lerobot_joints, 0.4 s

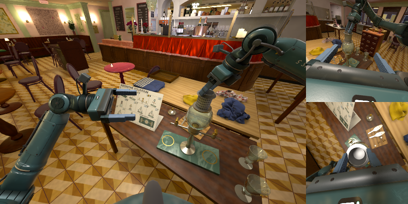R joints 97 56 -73 104 -87 88 14, 503 -227 1219, 34 23 -91, 57 -82 0, 56. L joints 27 34 -12 121 108 -64 135, 402 69 1225, 9 -99 -7, -99 -9 -11, 110. Torso joints 495. Base. Head 0 36. Camera 117 0 1438, 81 0 -59, 0 -100 0
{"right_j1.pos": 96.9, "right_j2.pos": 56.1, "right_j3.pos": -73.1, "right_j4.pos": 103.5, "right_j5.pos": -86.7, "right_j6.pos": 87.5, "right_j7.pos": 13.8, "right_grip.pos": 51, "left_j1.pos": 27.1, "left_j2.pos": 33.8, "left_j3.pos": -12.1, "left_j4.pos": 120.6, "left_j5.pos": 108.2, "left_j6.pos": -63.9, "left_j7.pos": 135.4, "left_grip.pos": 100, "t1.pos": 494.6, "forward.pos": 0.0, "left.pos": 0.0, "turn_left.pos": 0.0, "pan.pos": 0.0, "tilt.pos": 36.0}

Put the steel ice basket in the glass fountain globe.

{"right_j1.pos": 96.4, "right_j2.pos": 57.3, "right_j3.pos": -76.1, "right_j4.pos": 105.1, "right_j5.pos": -87.6, "right_j6.pos": 84.0, "right_j7.pos": 14.0, "right_grip.pos": 43, "left_j1.pos": 27.2, "left_j2.pos": 33.8, "left_j3.pos": -12.1, "left_j4.pos": 120.6, "left_j5.pos": 108.2, "left_j6.pos": -63.9, "left_j7.pos": 135.5, "left_grip.pos": 100, "t1.pos": 494.0, "forward.pos": 0.2, "left.pos": 0.0, "turn_left.pos": 0.0, "pan.pos": 0.0, "tilt.pos": 36.0}
